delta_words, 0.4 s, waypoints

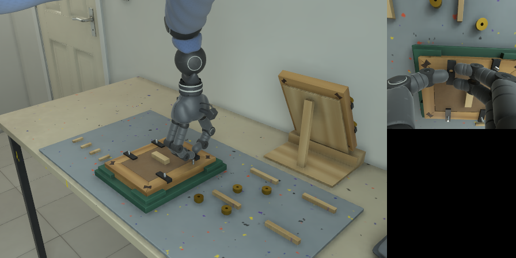R -13 531 925, -1 100 0, -74 -1 -67, 9, tips 0 -17 159, 15 14 160, -15 14 160. Base. Camera 614, -1 44 90, 100 1 0

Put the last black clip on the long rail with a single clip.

R down 6 ccw 1 close 9t500505497i500496498m500496498 B500500499
